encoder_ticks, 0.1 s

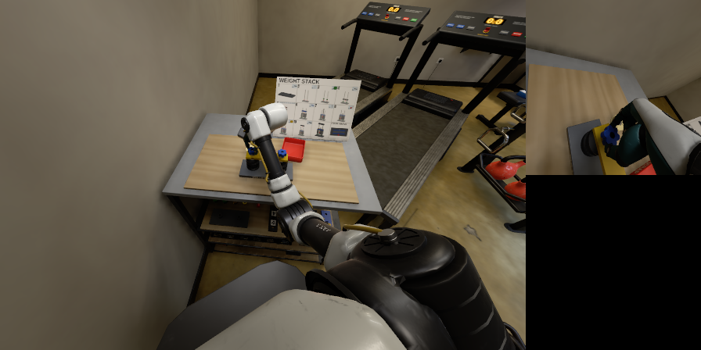R joints 33 9 99 14 -95 -6, 566 -259 1021, 0 0 -100, 99 16 0, 15, tips 10 25 124, 17 65 126, 7 45 63, -10 43 56, -22 42 51. Torso joints 408. Base. Head -28 49. Camera 65 -40 1506, 57 -31 -77, -47 -88 0
2425,2146,3180,2210,964,1985,15,10,25,124,17,65,126,7,45,63,-10,43,56,-22,42,51,408,0,0,2048,1726,2609

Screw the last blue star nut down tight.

2424,2160,3181,2243,966,1960,0,15,33,123,17,58,124,7,45,63,-10,44,55,-21,41,51,408,0,0,2048,1726,2609
